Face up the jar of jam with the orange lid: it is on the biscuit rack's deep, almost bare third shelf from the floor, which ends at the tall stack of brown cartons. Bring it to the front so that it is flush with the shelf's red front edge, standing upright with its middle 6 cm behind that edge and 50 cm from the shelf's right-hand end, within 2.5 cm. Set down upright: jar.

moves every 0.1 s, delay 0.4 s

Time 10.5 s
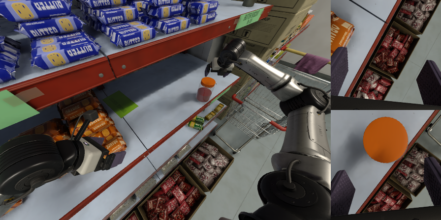C550 R568596395502589546600500495094e624578320 L453596283532585542588490453094e389588207

hold
hold
hold
hold
hold
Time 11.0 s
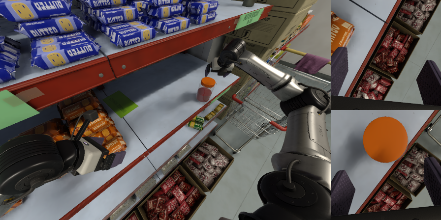C550 R568596395502589546600500495094e624578320 L453596283532585542588490453094e389588207

hold
hold
hold
hold
hold
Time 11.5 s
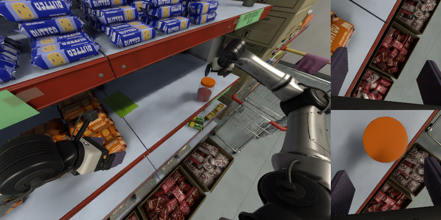C550 R568596395502589546600500495094e624578320 L453596283532585542588490453094e389588207

done
